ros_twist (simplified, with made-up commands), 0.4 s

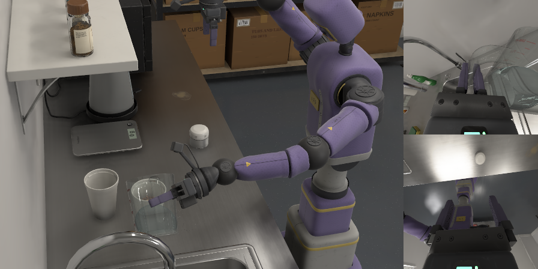R 392 -131 410, 0 0 -100, 0 -100 0, 68. L 632 334 230, 96 17 -21, -2 -73 -68, 10. Camera 780 1333 1106, -20 -80 -56, -97 23 2

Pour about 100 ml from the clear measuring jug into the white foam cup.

right_twist: {linear: {x: 0.000, y: 0.000, z: 0.000}, angular: {x: 0.00, y: 0.00, z: 0.00}}
right_gripper: {position: 0.068}
left_twist: {linear: {x: -0.003, y: -0.060, z: 0.037}, angular: {x: 0.39, y: 0.00, z: -0.01}}
left_gripper: {position: 0.000}
